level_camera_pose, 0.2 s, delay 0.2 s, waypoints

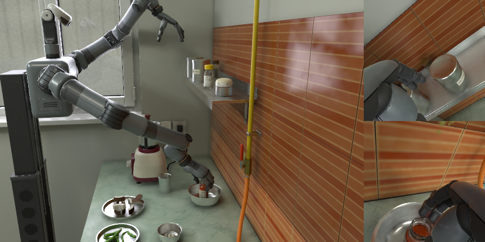R 99 663 1341, 21 93 31, 83 0 -56, 50, tips 17 13 124, 26 79 125, 6 80 125, -15 77 121. L -58 19 1644, 0 100 0, -98 0 -20, 96, tips 17 13 122, 29 -106 124, 6 -107 125, -18 -107 121. Camera 756, 0 26 97, 100 1 0
R525666585521593531583500444050t500500500i500500500m500500500r500500500 L486505661500600500402500480096t500500500i500500500m500500500r500500500

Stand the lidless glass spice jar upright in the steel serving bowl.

R520647578521593531583500445079t500486500i501515500m500515500r499518500 L485505661
